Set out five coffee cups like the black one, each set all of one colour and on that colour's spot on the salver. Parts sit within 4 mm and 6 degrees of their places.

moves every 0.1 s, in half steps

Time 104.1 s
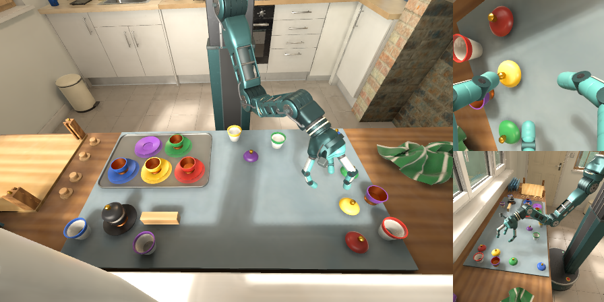C549 R572630332528588463446547570077t500453653i540523652m459523653e521618420

R611502477500486500500
R611502477500488498500
R611502477500488498500
R607504477498488500500
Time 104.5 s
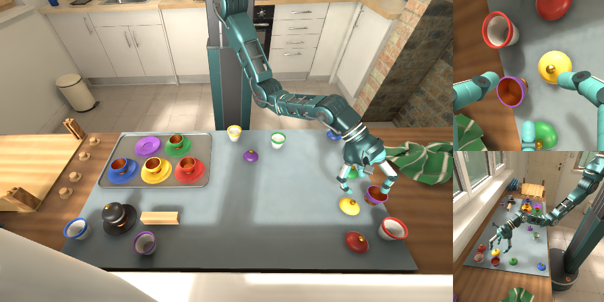C549 R596631327531589466440546565077t500453653i540523652m459523653e532608413

R599506479498490500500
R578512484498492498500
R554512489500494498500
R526510493
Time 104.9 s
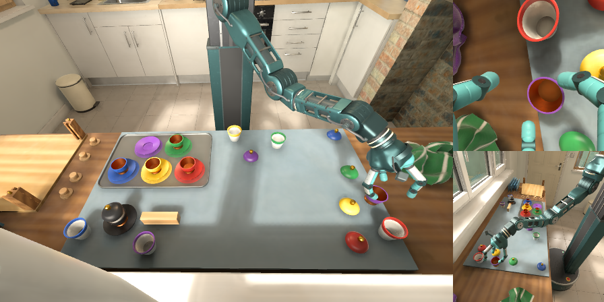C549 R611633325533589468436546562077t500453653i540523652m459524653e542597408

hold
hold
hold
hold
hold
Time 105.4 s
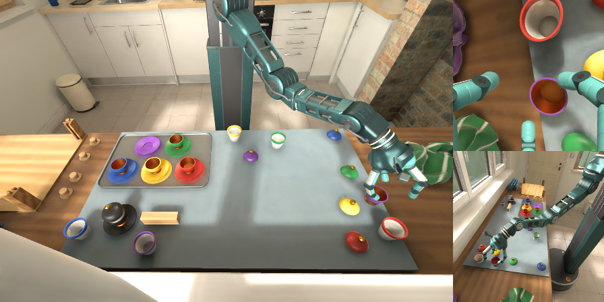C549 R611633325533588468437547562077t500453653i540523652m459524653e542596408

R500510500
R500520500
R500532500
R498536500
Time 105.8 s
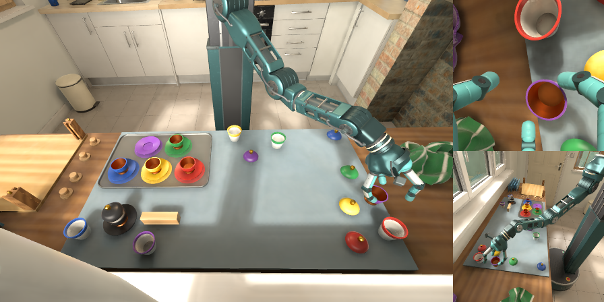C549 R611638325533589468437547562077t500453653i540523652m459523653e542596408

R498532500
R498524500t500502500i499499500m502499500
R500514500t500504499i495497499m505497499
R500508500t500502500i499499500m502499500
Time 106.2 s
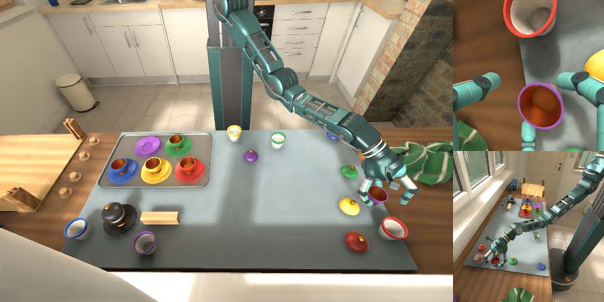C549 R611643325534588468437547562072t500455652i538522652m462522652e542596408

Rt500504499i496497499m504497499
R500502500t500499500i501501500m499501500
hold
R500500500t500503501i498499501m502499501
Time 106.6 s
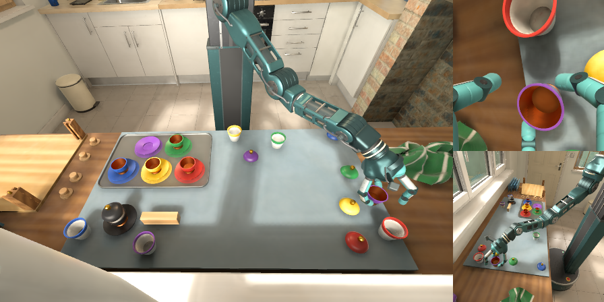C549 R611643325534588468437547562072t500455652i538522652m462522652e542596408

Rt500504500i496497500m505497500
Rt500501500i499499500m501499500
Rt500501500i499499500m501499500
Rt500505499i495497499m505497499
R500502500t500502500i499499500m502499500
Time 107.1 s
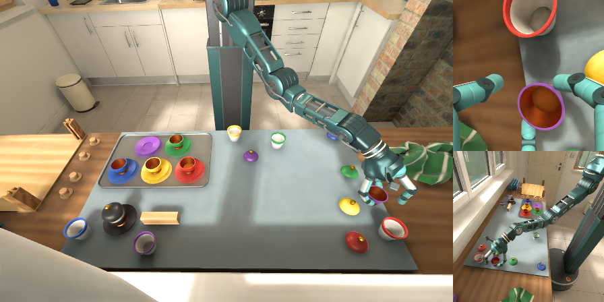C549 R611643325534588468437547562064t500459652i535520652m465520652e542596408

Rt500504500i496498500m504498500
R500502500t500501500i498499500m502499500
R500502500t500505499i493496498m507496498
Rt500508498i488493497m512493497
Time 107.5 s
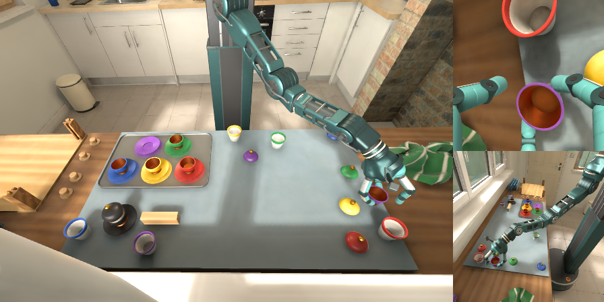C549 R611643325534588468437547562058t500464651i533519652m467519652e542596408

Rt500508498m513493496
R500500500t500505499
hold
R498488500t500499500m511494497
R496466500t500494503i498499501m501499501
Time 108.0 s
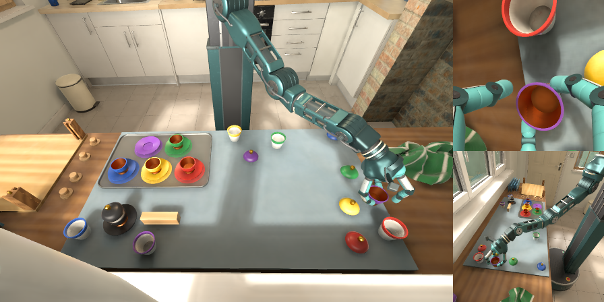C549 R611643325533588468437547562053t500471650i532519652m468518652e542596408

R480442501500502500500
R456428503500506500500t500495502
R428436506500508500500i496498500m503498500
R404452507500512500500m504498499
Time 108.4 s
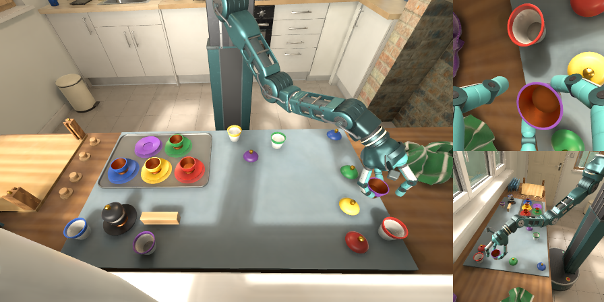C549 R605632325533588466438547563058t500465653i533519653m467519653e538602410

R390472507500514500500i496497499m505497499
R384486509500516500500
R384496513500516500500i495497498m505497499
R382500515502516500500m506497499
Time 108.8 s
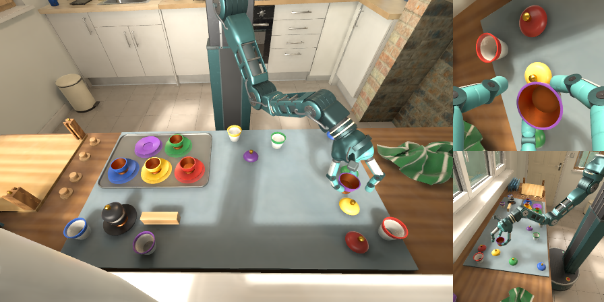C549 R580626326529588462446548570058t500464653i533519653m467519653e527612414

R382502517502516502500i494497498
R382502517502518502500m507496498
R384502519500518502500
R385500521500518500500i494496498m507496498
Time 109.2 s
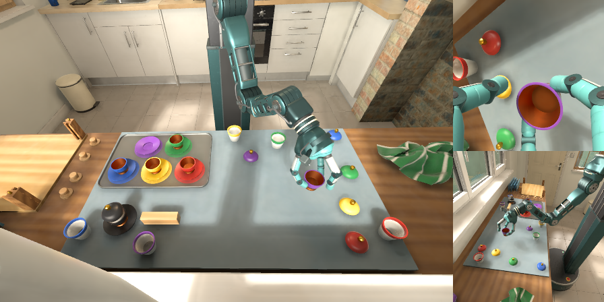C549 R556626330524588459455547576058t500464653i533519653m467519653e516619419

R387502525500518500500i493496498m507496498
R387502525502520500500m507496498
R387502527502522502500m508496498
R387500529500522502500i492496498
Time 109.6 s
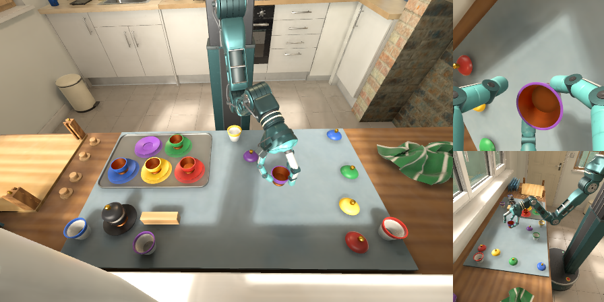C549 R532626335519588457466547582057t500464653i533519653m468519653e507624425

R389500531500522502500
R389500533500522500500i492495498m509495497
R389500535502524500500i491495498
R391500537502524502500
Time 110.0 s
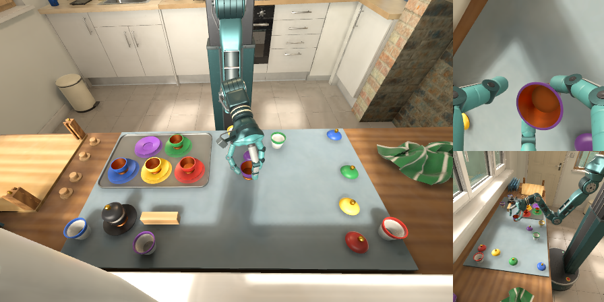C549 R511627340512588454478548585057t500464653i533519653m468519653e499628432

R393500539500524502500
R393500541500524500500
R391500543500526500500i490494497m509495497
R391500545500528502500
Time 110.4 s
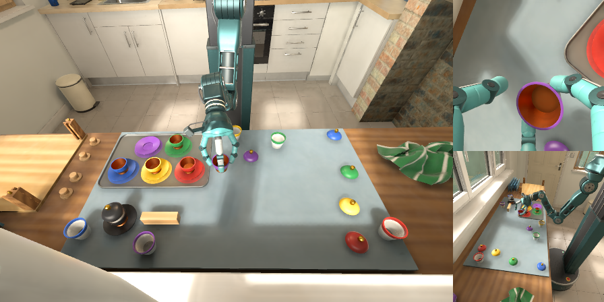C549 R486626349503588453495547588057t500464653i533519653m468518652e494630438

R393502547502528502500i489494497m510494497
R395500547502528502500
R395500549500528500500
R397500551500528500500i488493497
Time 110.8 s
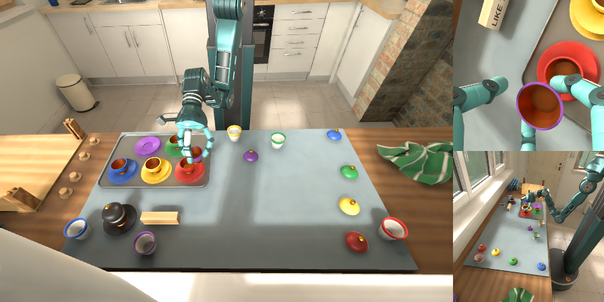C549 R463627358494588453513547587057t500464653i532519653m468518652e489631443

R397500553500528500500
R397500555502530502500
R400500557502530502500
R402498559500530502500m511494498
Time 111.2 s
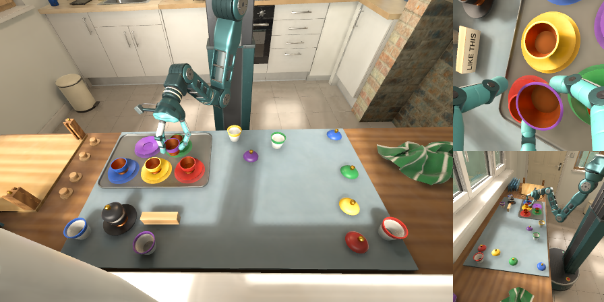C549 R442627369485588456530547583057t500464653i532519653m468518652e484631446

R402500561500528502500i487493497
R402504561500528500500i487493496m512493497
R406510561500528500500
R412520558500526500500
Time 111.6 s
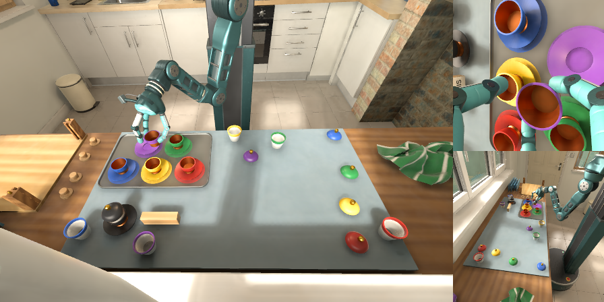C549 R421628382476588459546547575057t500464653i531518653m467519653e480631449

R429528548502522502500
R453536533502516502500m513492496
R477530519
R492516506i487493496m514492496
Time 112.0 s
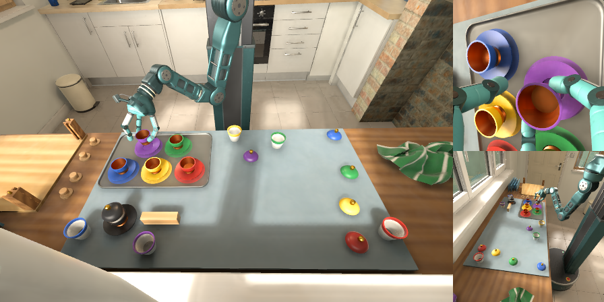C549 R410634389471588463554547570057t500464653i531518653m467519653e479632452

hold
R500500500
Rm515492495
R500504500
